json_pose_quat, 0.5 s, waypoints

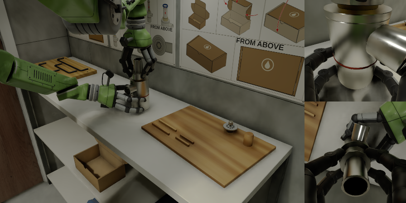R 586 -42 136, -1 0 -100, -7 100 0, 32, tips 19 -24 146, 18 24 146, -18 24 146, -18 -23 146. L 585 -40 32, 60 -76 -27, -79 -62 0, 56, tips 18 37 146, 18 -35 146, -18 -36 146, -18 38 146. Base. Camera -93 -475 426, 78 44 -45, 48 -88 -3
{"right": {"position": [0.586, -0.042, 0.136], "rotation": [0.003, 0.036, -0.999, -0.001], "gripper": 0.032, "thumb": [0.019, -0.024, 0.146], "index": [0.018, 0.024, 0.146], "middle": [-0.018, 0.024, 0.146], "ring": [-0.018, -0.023, 0.146]}, "left": {"position": [0.585, -0.040, 0.032], "rotation": [0.263, 0.717, -0.348, 0.544], "gripper": 0.056, "thumb": [0.018, 0.037, 0.146], "index": [0.018, -0.035, 0.146], "middle": [-0.018, -0.036, 0.146], "ring": [-0.018, 0.038, 0.146]}, "base": [0.000, 0.000, 0.000]}

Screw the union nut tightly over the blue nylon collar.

{"right": {"position": [0.586, -0.042, 0.137], "rotation": [0.003, -0.025, -1.000, -0.001], "gripper": 0.017, "thumb": [0.018, -0.007, 0.140], "index": [0.018, 0.001, 0.138], "middle": [-0.018, 0.001, 0.138], "ring": [-0.018, 0.000, 0.138]}, "left": {"position": [0.585, -0.041, 0.032], "rotation": [0.261, 0.715, -0.344, 0.550], "gripper": 0.041, "thumb": [0.019, 0.005, 0.136], "index": [0.018, 0.011, 0.126], "middle": [-0.017, 0.012, 0.125], "ring": [-0.018, -0.009, 0.129]}}
